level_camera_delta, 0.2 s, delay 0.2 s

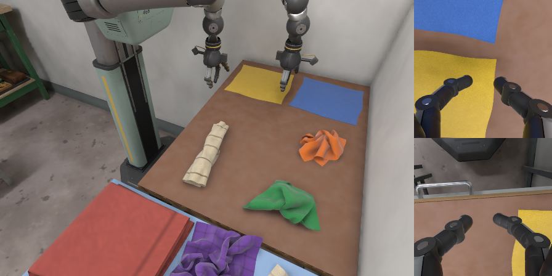R 16 555 908, 0 100 -1, 45 1 89, 26, tips 0 -23 145, 23 103 129, 0 21 147, -23 103 129. L 307 547 865, 1 100 0, -45 1 -89, 27, tips 0 23 145, 23 -102 129, 0 -21 147, -23 -103 129. Base. Camera 1429, -1 70 71, 100 2 0

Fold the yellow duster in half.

R547516545500500500501t500500500i500500500m500500500r500501499 L500528501500500500499t500500500i500500500m500500500r500500499 B500500500
